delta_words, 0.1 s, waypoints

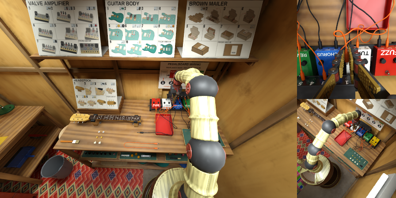R 238 713 677, 0 100 -2, -100 0 2, 9. Base. Camera 901, 0 71 70, 100 0 0

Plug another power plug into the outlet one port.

R right 4 down 13 away 30 tipaway 1 ccw 2 close 9 B501500500
